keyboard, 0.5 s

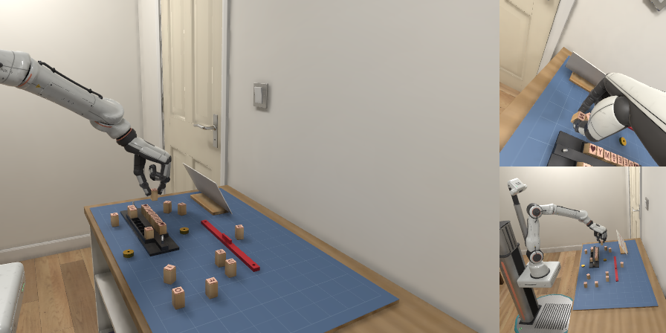R -308 407 1190, 0 100 1, 90 0 44, 4, tips 22 49 176, 23 85 178, 9 62 95, -14 58 84, -30 58 76. Base. Camera 489, 1 26 97, 100 -3 0

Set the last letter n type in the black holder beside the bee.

> a1 r17 s94 e47 x4 middle 0 1 -5 ring -1 2 -4 little -1 1 -3
